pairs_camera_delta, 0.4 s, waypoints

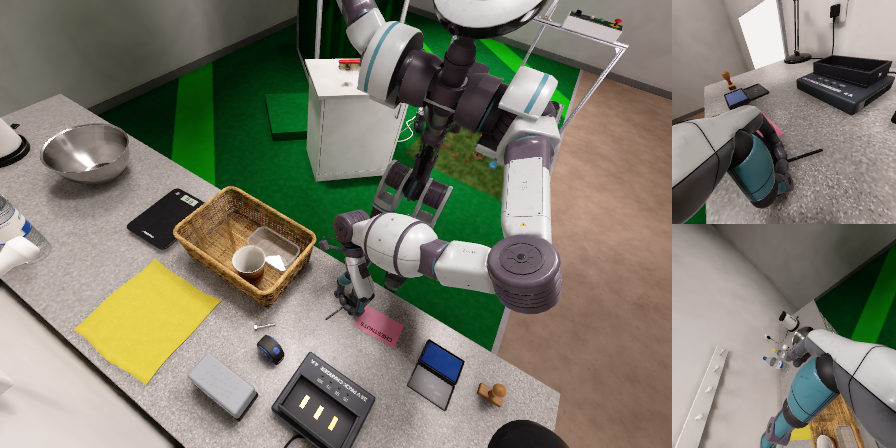R -143 -491 638, -50 80 -31, -77 -25 59, 119, tips 21 -14 152, 30 130 154, 6 130 155. L 28 247 985, -36 74 57, -65 -63 42, 0, tips 25 -46 133, 28 -65 135, 9 -55 81. Camera 916, 10 -62 -78

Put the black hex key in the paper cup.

R: position x=+0 y=+1 z=-1 rotation rx=+0.2 ry=-0.1 rz=-0.1 thumb thumb_x=+0 thumb_y=+0 thumb_z=+0 | L: position x=+0 y=-2 z=-3 rotation rx=+0.1 ry=-0.2 rz=-0.4 thumb thumb_x=+0 thumb_y=-3 thumb_z=-1 index index_x=+1 index_y=+2 index_z=-2 middle middle_x=+0 middle_y=+0 middle_z=+0
